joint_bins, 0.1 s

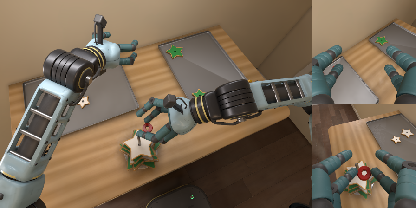R joints 97 37 -75 120 -90 49 -73, 417 83 241, 26 79 -56, 95 -31 0, 36, tips 19 -26 131, 19 26 131, -19 20 133, -19 -19 133. L joints 94 38 -71 84 -96 52 -83, 664 74 282, 66 -56 -50, -65 -76 0, 71, tips 19 44 131, 19 -43 131, -19 -46 131, -19 46 131. Torso joints 626. Base. Camera 270 129 668, 41 -19 -89, -37 -93 4

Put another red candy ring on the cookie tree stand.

129 124 127 128 124 128 133 82 128 128 128 128 128 128 128 128 128 128 128 128 128 128 128 128 128 128 128 162 128 128 128 128 128 128 128 128 128 128 128 128 128 128 128 128
